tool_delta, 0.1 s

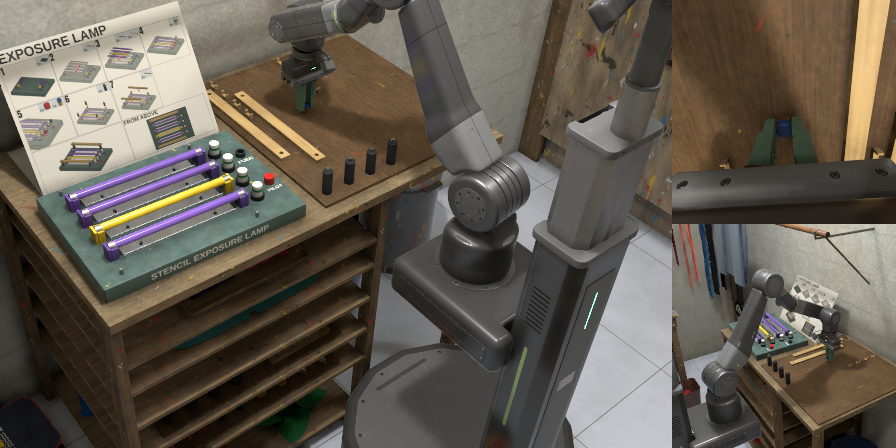R -17 1098 1697, -1 100 0, -78 0 -63, 17. Base. Camera 1135, 3 65 76, 100 -5 0

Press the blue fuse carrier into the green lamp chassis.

R500500500500500500484 B500500500
